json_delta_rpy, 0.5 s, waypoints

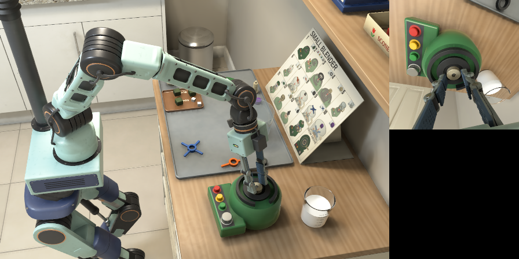R 545 -240 132, 19 -28 -94, 83 55 0, 35. Base. Camera 246 -964 1080, 12 71 -70, 99 -16 0

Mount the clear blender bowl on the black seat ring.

{"arm": {"position": {"x": 24.9, "y": 87.9, "z": 26.6}, "rotation": {"roll": 3.1, "pitch": 3.6, "yaw": 7.9}}, "base": {"forward": 0.0, "left": 0.2, "turn_left": 0.0}}
